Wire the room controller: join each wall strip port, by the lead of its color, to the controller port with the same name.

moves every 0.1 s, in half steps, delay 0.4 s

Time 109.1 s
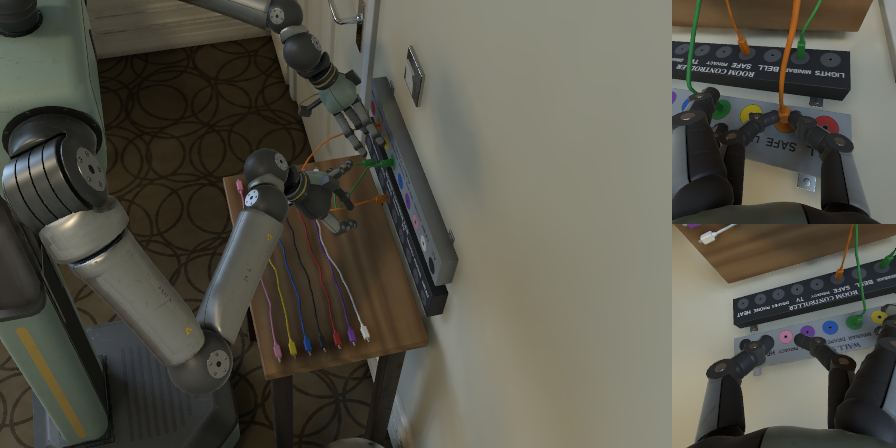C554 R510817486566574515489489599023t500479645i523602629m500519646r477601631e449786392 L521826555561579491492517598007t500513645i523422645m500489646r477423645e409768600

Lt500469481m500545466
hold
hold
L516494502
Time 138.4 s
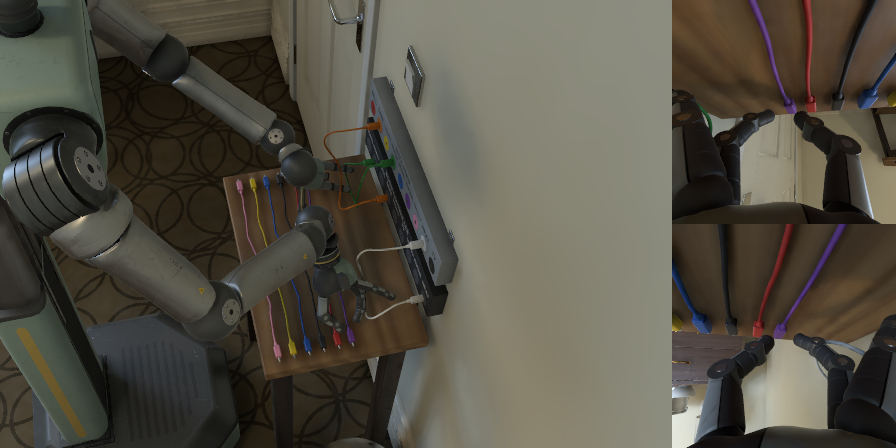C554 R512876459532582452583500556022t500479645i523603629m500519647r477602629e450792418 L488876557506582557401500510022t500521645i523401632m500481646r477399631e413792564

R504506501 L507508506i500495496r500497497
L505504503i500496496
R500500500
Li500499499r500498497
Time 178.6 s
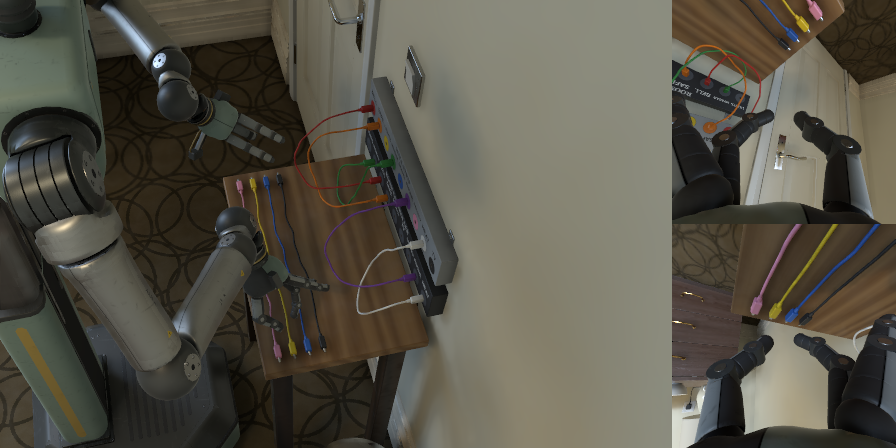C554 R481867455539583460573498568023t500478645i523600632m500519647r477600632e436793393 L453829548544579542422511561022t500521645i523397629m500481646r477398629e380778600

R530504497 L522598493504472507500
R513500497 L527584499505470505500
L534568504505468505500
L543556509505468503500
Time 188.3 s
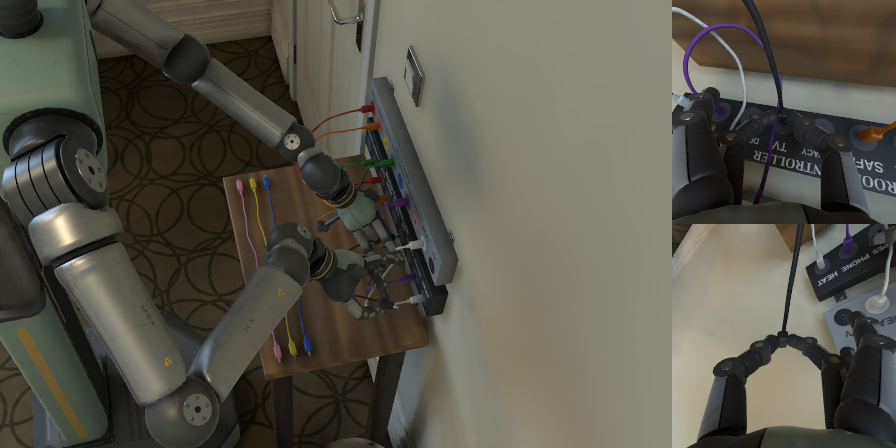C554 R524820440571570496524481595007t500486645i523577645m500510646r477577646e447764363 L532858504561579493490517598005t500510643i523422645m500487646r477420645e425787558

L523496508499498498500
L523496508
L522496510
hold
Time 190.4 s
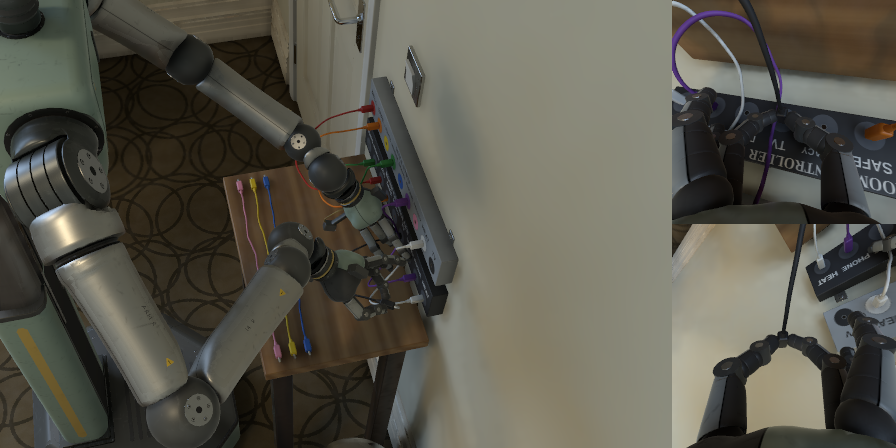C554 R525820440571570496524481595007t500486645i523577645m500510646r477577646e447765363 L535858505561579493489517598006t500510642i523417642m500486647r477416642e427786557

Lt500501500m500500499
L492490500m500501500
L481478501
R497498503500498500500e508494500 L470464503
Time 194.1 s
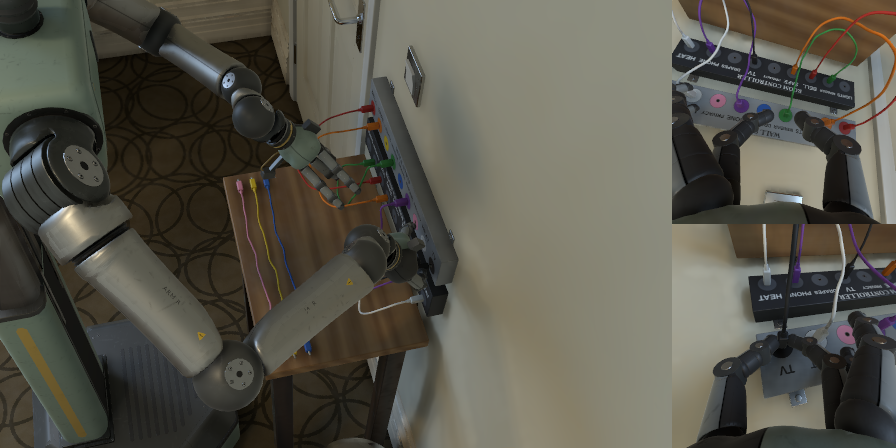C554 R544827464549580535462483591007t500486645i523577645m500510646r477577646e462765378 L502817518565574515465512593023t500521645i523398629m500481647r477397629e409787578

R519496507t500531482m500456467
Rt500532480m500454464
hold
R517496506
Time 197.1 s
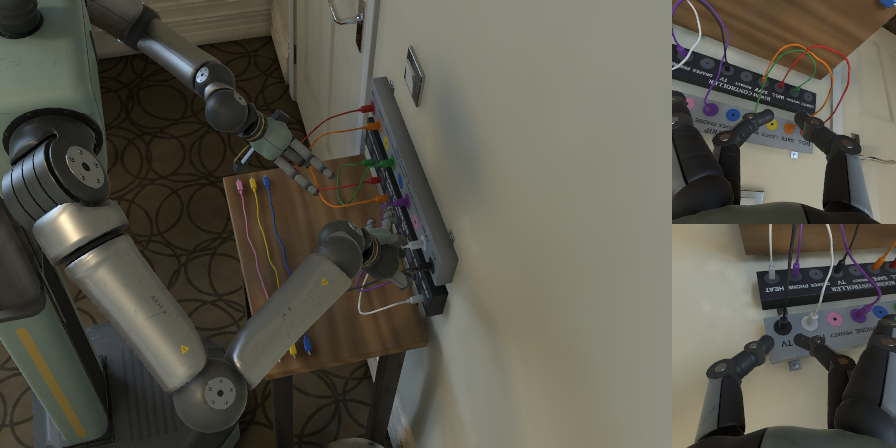C554 R533815458556576533466485593022t500479645i523601631m500519646r477602630e457760368 L483820528558578525448511585023t500521645i523398629m500481647r477397629e398789583

R416514491497534495500i500503497 L419532543499472506500
R413514492497534497500 L430550538498468508500
R413514492498534501500 L459576525499468506500
R414516490499534504500 L485594509499470504500
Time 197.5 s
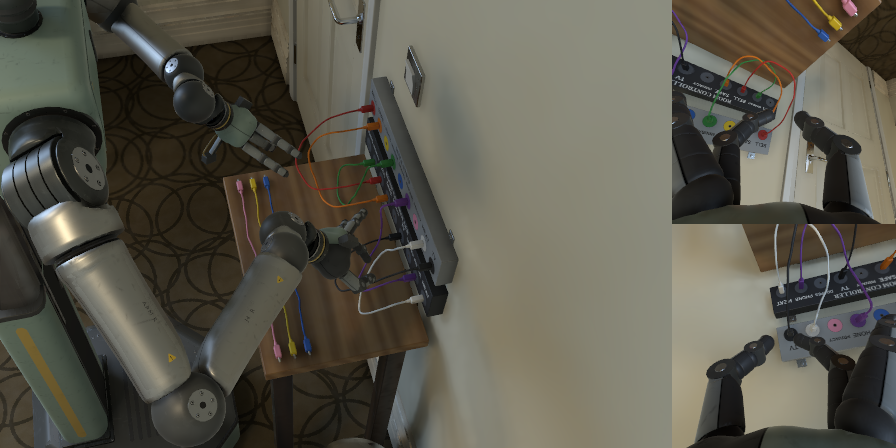C554 R516817455566573518487488598022t500479645i523601631m500519646r477602629e450762364 L463823539549580534433511573023t500521645i523398629m500481647r477397629e385785592

R412518488502532507500 L504602499499470504500
R414520489504532509500 L514604495500470506500
R421532492503532513500 L520602495504470507500
R435546496504530516500 L520596495505470505500
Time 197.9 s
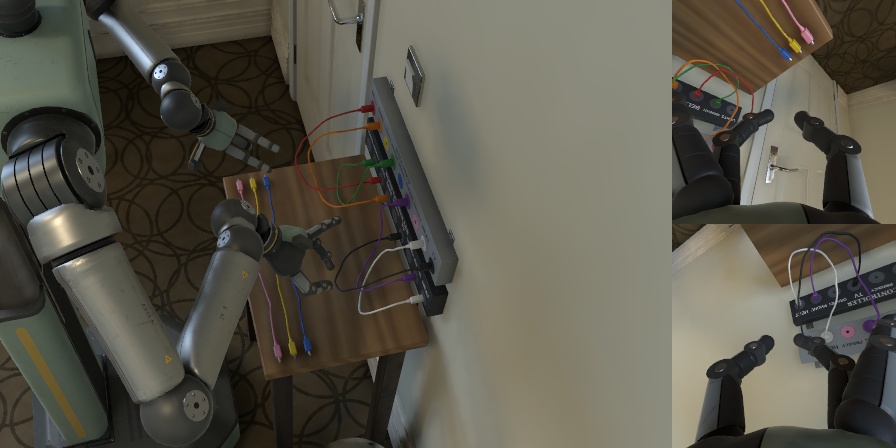C554 R497820453568573499513489599022t500479645i523601631m500519646r477602629e445770366 L451836546537583542417509556023t500521645i523398629m500481647r477397629e379782597

R456570501505528514500 L527584501505470505500
R477592509503526511500 L532570506505470505500
R497604514499526510500 L537554516503476503500
R509606515498528510500 L539538524502482500500
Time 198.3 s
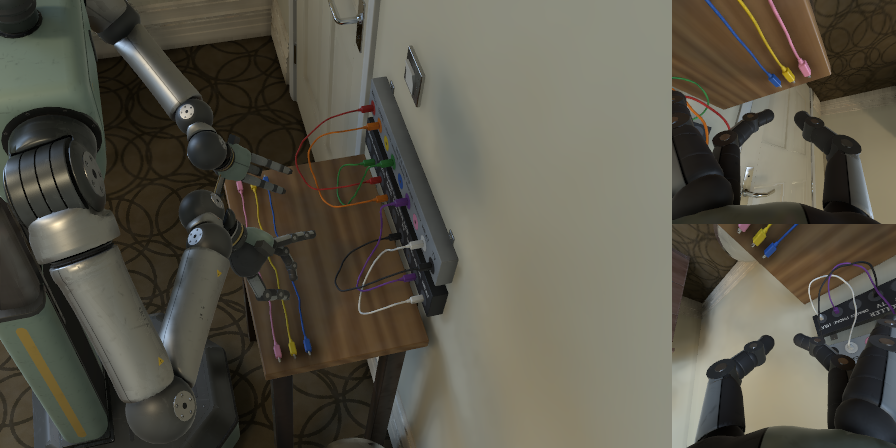C554 R479826451560579486537489592022t500479645i523601631m500519646r477602629e438779370 L454859546522583551406504535023t500521645i523398629m500481647r477397629e386789587

R513602516494530507500 L529522524500490500500
R514596516491530504500 L518508519499496498500
R519586515491530502500 L508500510
R528574511493530502500
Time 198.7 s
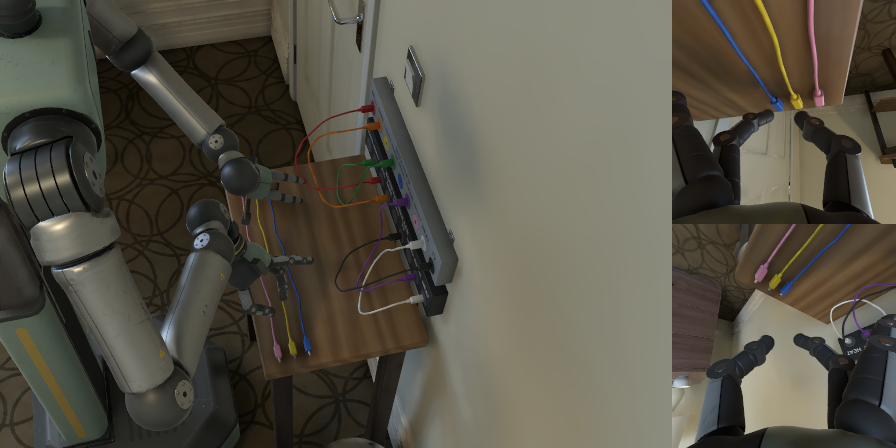C554 R476847452549583475556492582022t500479645i523601631m500519646r477602629e435786378 L462874548508582557401500515023t500521645i523398629m500481647r477397629e394795574

R538558504496524501500 L498498500500500500500
R542542496498518500500
R537524493500512500500
R527510492
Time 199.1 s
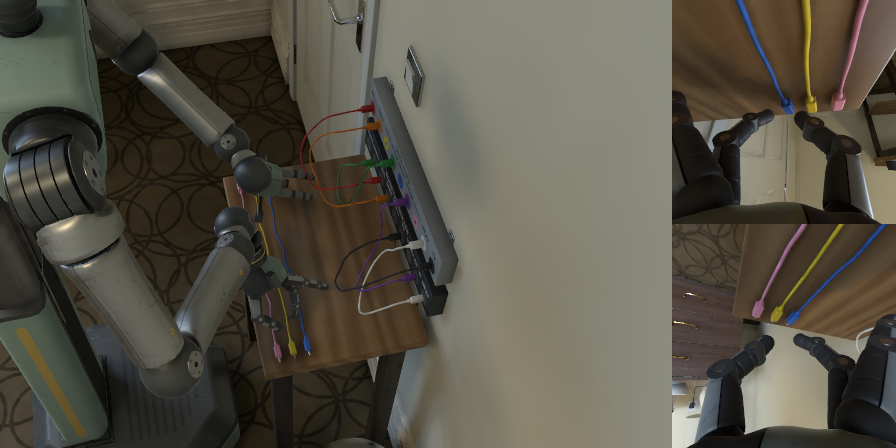C554 R480868455539583459574499567022t500479645i523601631m500519646r477602629e437793394 L465876551507582557401500512023t500521645i523398629m500481647r477397629e397795572

R511502497
hold
hold
R508504492 L502504507
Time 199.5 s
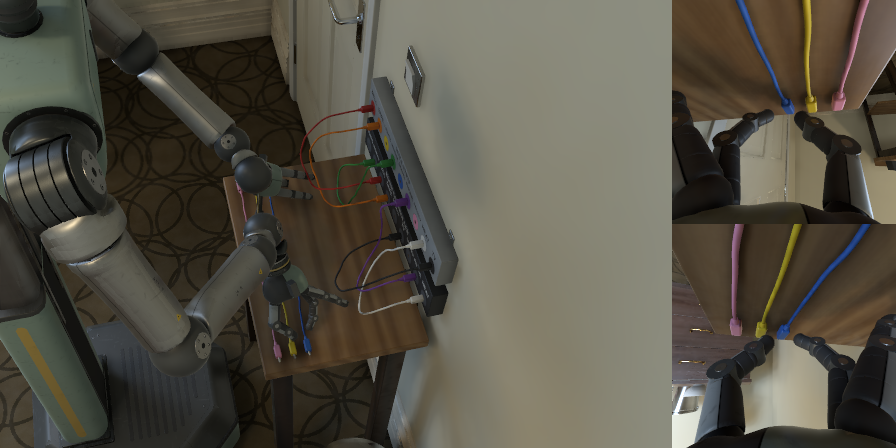C554 R488876454533582453582500557022t500479645i523601631m500519646r477602629e439796404 L466876551507582557401500511023t500521645i523398629m500481647r477397629e396795572

R516510487500502500500 L505510514500498500500
R514512487 L503514511
R504512491 L500514508
R501512494 L500510506
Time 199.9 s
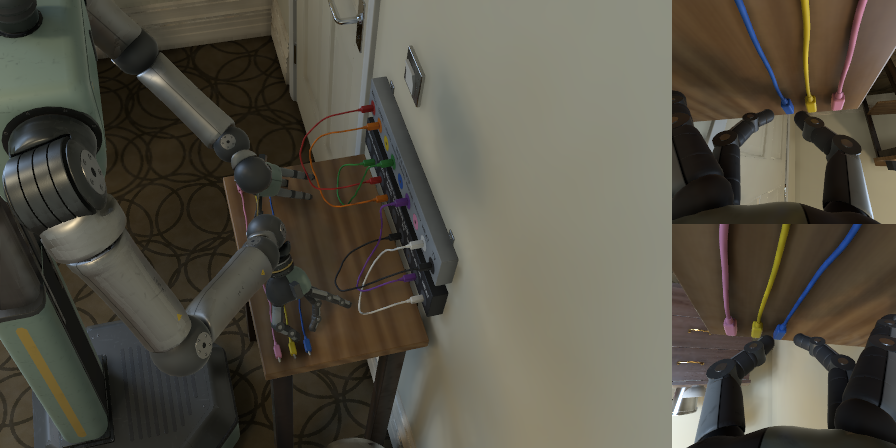C554 R489876454533582453582500557022t500479645i523601631m500519646r477602629e439795404 L465876551507582557401500512023t500521645i523398629m500481647r477397629e396795572

R502512499 L501510504
hold
R500500498
hold
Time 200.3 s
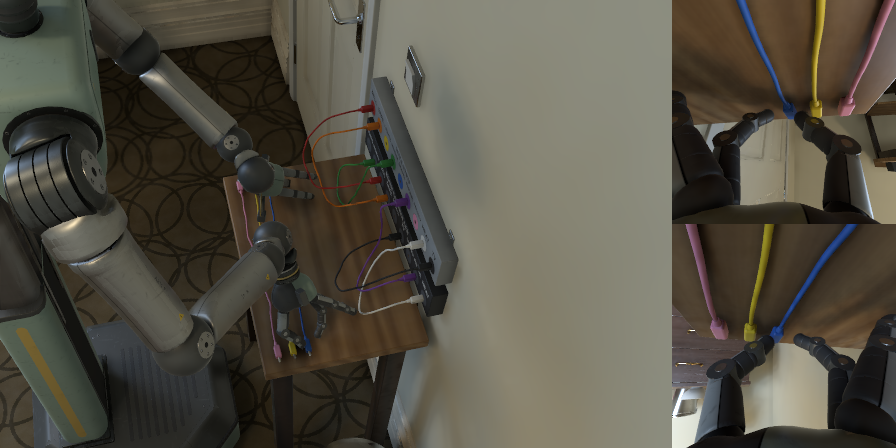C554 R492879451532582453582500557022t500479645i523601631m500519646r477602629e440795404 L466879554506582557401500511023t500521645i523398629m500481647r477397629e397795572

Rt500503500i500502498m500497500 Lt500496500m500504500
Rt500504500m500495500 Lt500495500m500505500
Rt500504500 Lt500495500m500506500
Rt500504500m500495500 Lt500495500m500506500
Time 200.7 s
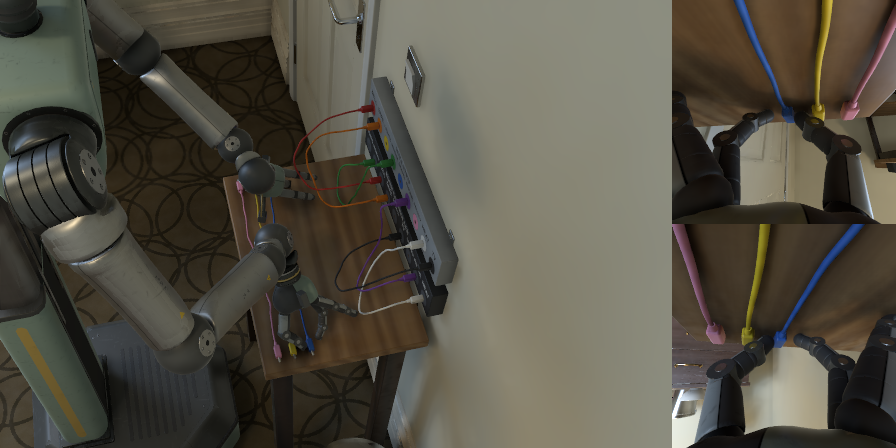C554 R492881451532582453582500557022t500479645i523601631m500519646r477602629e440795405 L467880554506582557401500511023t500521645i523398629m500481647r477397629e398795571

Rt500504500m500495500 Lt500495500m500506500
Rt500504500m500495500 Lt500497500m500503500
Rt500505498i500502498m500492497 Lt500488495i500502502m500519491r500502502
Rt500517492i500499500m500473485r500495504 Lt500476487i500506505m500536477r500505504
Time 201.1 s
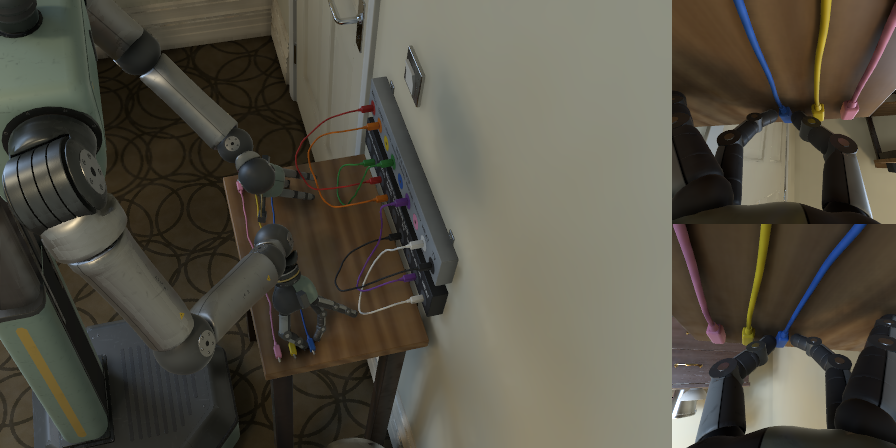C554 R492881451532582453582500557015t500482645i523600632m500515646r477602629e440795404 L467880554506582557401500511014t500517645i523398629m500486647r477397629e398795572

Rt500528484i500497503m500460472r500494505 Lt500467479m500546464r500506505
Rt500523488i500494505m500468480r500494505 Li500506505m500544465r500506505
Rt500516493i500493505m500477488r500494505 Li500506505m500545465r500506505
Rt500518491i500493505m500473484r500494505 Li500507505r500506505
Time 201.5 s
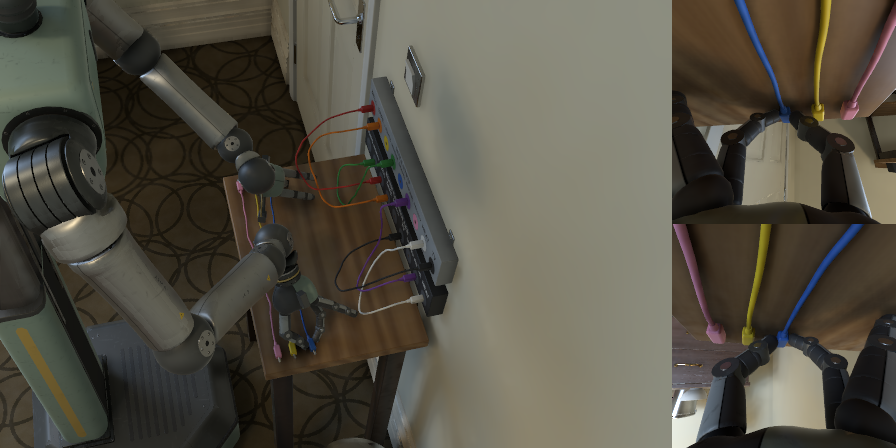C554 R492881451532582453582500557009t500484645i523599632m500511647r477602629e440795404 L467880554506582557401500511008t500515645i523399630m500489647r477398630e398795572

Rt500522489m500468480r500493505 Lt500469481i500507505r500507505
Rt500525486i500494504m500464476r500493504
Rt500528484i500494504m500461472r500494504 Li500506504
R496490499t500530481i500494504m500458467r500494504 L498490500r500502501
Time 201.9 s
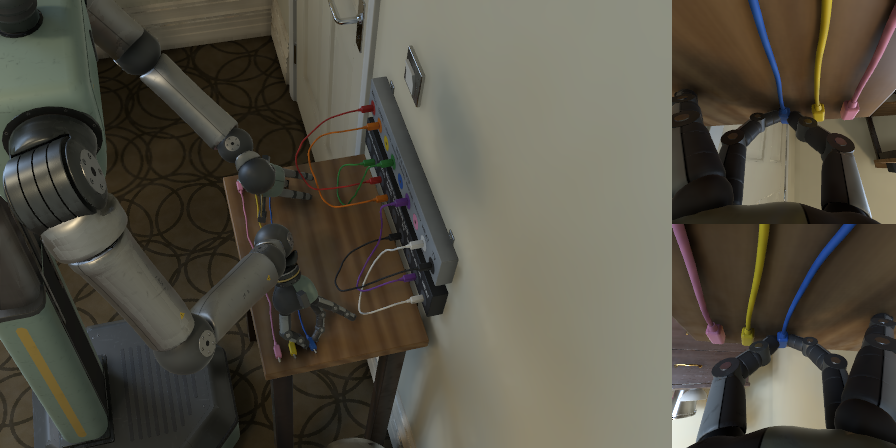C554 R492881451532582453582500557007t500486644i523595636m500510646r477596635e440795404 L467880554506582557401500511006t500513644i523405635m500489646r477404635e398795572

R494474499t500530482i500494504r500494503 L496474499r500503501
R494452500500496500500t500528484i500495503m500460471r500497502 L493454496500504500500
R491434502502488499500t500522488i500495503m500466478r500497501 L491436494499512498500i500502501r500504502
R487420501505480497500t500517492i500494503m500473485r500495502 L489422493497520497500i500502501r500506503
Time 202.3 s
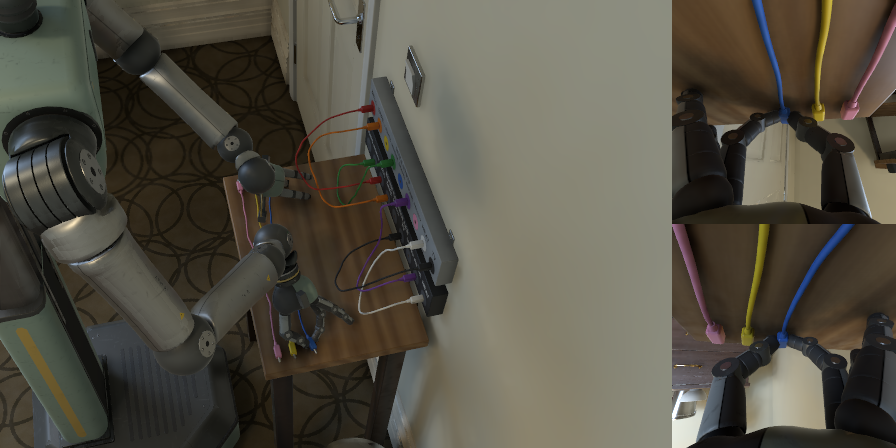C554 R492880451533582453582499557006t500486644i523592638m500510645r477588641e440795404 L467880554507582557401501511006t500513644i523409639m500489646r477411640e398795572

R485410500507474498500t500516493m500475486r500497501 L487412493495526495500
R482408499509472498500t500519491m500470482r500497501 L484410490493530494500i500502501r500505502
R479404501509470496500t500523488i500498501m500466478r500498501 L483406487493532494500i500502501r500504502
R470408503506470493500t500526485i500498501m500462474 L475408483495532495500
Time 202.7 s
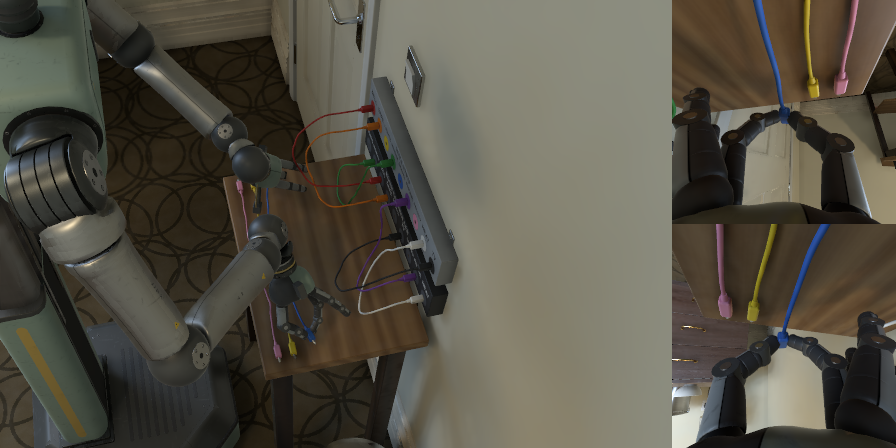C554 R491869452536583457579498562006t500486643i523585642m500510645r477582644e439794399 L466869553511583555401502517006t500513644i523414642m500489646r477415642e394794576

R461408500504470493500t500529483m500459470 L466408479497532495500i500502501e452486525
R452410500502470492500t500530482m500458468 L459410475499532498500e452490517
R448416501500470492500m500458467e488482464 L458416471500530500500
R463430507496470493500e497486479 L476428473502528499500i500502501
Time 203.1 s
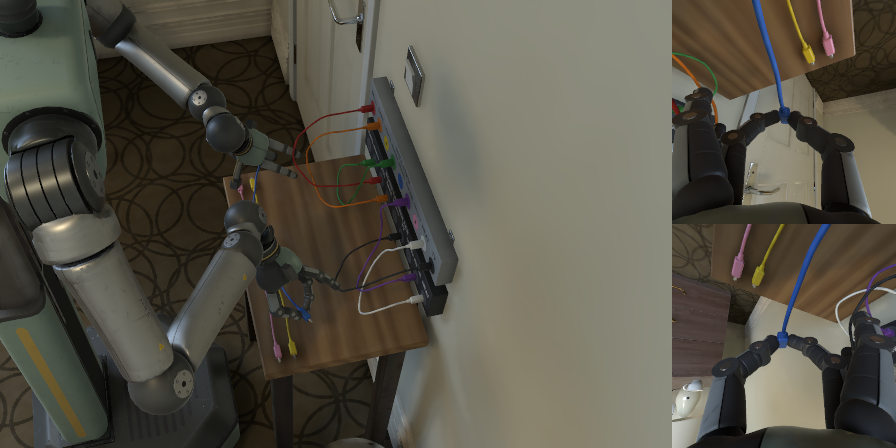C554 R487849452546584471563492577006t500486644i523581644m500510645r477578645e434791386 L463849551527584547408508539006t500513644i523416643m500489646r477421645e385790586

R490450514494470490500e515486489 L503448478503524497500
R520468519492470490500t500527484i500499500m500460471e530484497 L533466484503520497500
R539480524492470490500t500522488i500498501m500466478r500498500e536486503 L556478490503518497500
R549486525494470492500t500517492i500496502m500474485r500497501e537482501 L566484490503518497500
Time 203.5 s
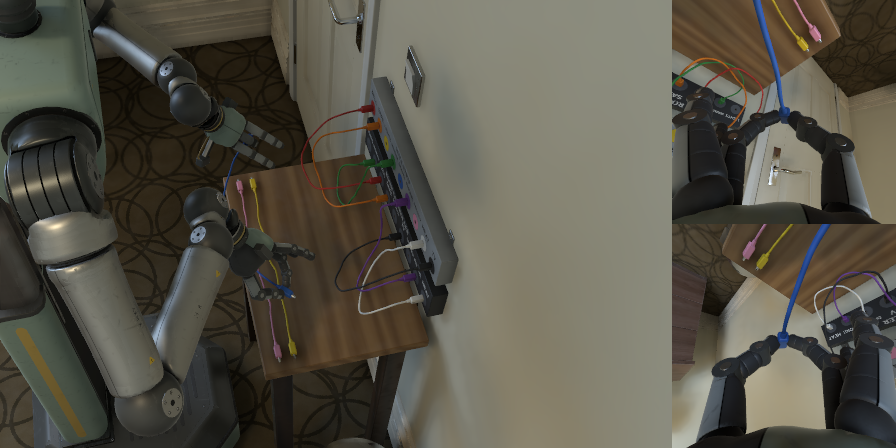C554 R477829453556581485542488590006t500486643i523580645m500510645r477577646e432785376 L455829545539584538420510560006t500513644i523418643m500489646r477422645e374787590

R550488523495468495500t500513495i500497501m500479490r500497501e536478497 L566486492501518496500
R548490523499468496500i500499500r500499500e533472492 L562486491501518494500
R546490522500468498500r500501499e534468488 L558488492501516494500
R544490522502466500500e531464483 L557488494500516494500
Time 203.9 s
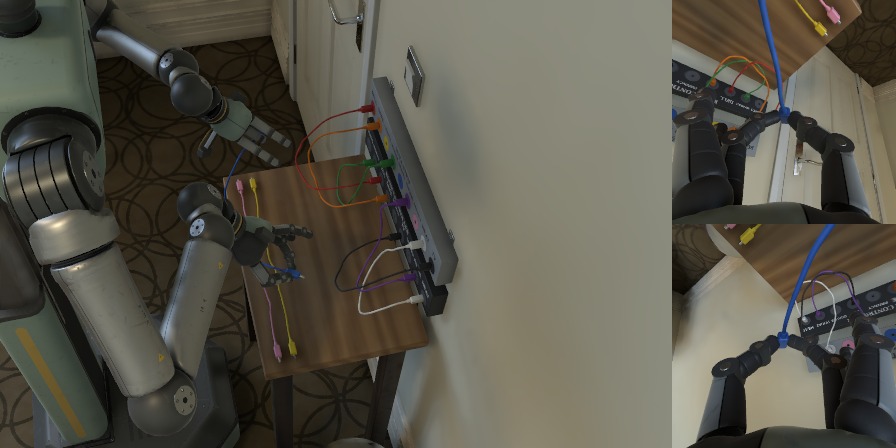C554 R483823458565576494520491598006t500486643i523578645m500510645r477576646e437782374 L463823542546582533431510572006t500513644i523419644m500489646r477422645e376788589

R542492521503466503500 L555488493498516493500
R543492519505466505500t500516493m500477488r500502499 L553490495498516493500
R541490519505468505500t500515493m500478488 L553490495498516493500
R540498521505470505500t500517492m500474486 L549490496500514494500
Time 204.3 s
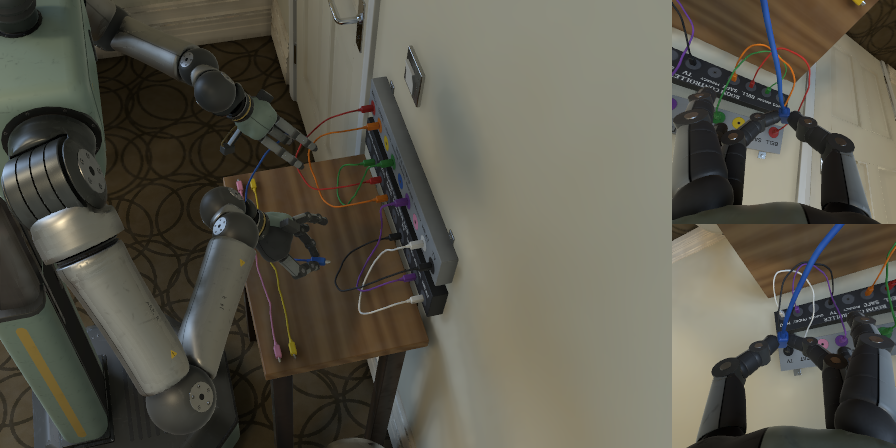C554 R494821464566574509495492600007t500485644i523577646m500510646r477575646e445776373 L478820540553580528441511580006t500513644i523419644m500489646r477422645e382791584

R544514523507474506500t500514494m500479489r500501500 L540492498500512494500
R546536528504482507500t500515493m500477488 L529496499499510496500
R547562535502492507500t500519491m500472484e519520538 L516500500
R549578541502498507500t500522489i500501500m500468480e520528551 L509504504
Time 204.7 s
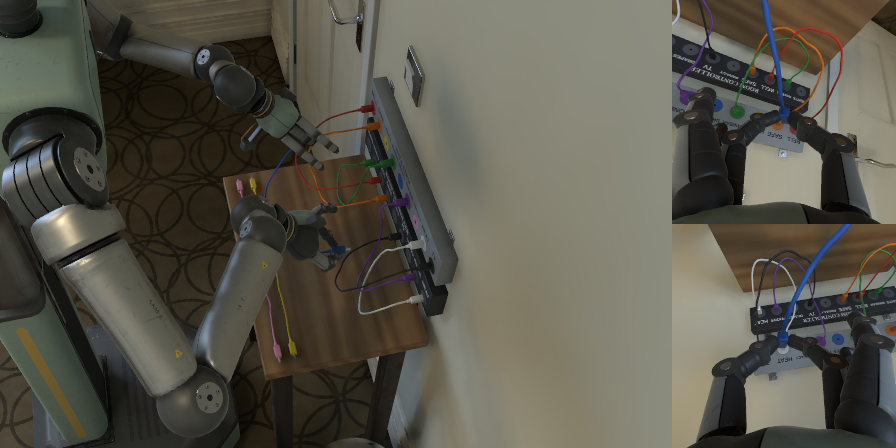C554 R504819468559576527471489595007t500486644i523577646m500510646r477577645e450769369 L490818539559578520451515586006t500513644i523419644m500489646r477422645e386793580

R550582539500498506500t500525486m500464476 L507504504
R548582539501498504500t500527484m500461472 L507504504498500500500
R546582539t500530482m500457467 L507504504
R543576536t500529482 L506504501
